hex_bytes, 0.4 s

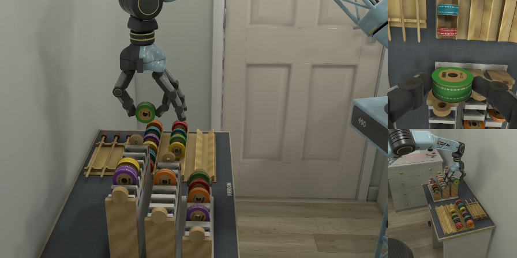R -124 495 1120, 0 100 1, 100 0 -3, 46, tips 0 -36 176, 30 95 176, 0 34 178, -30 95 176. Base. Camera 727, 0 44 90, 100 0 0

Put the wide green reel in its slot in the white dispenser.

3CE76B702800800800CBE800800800800800800800800800800800800800800800
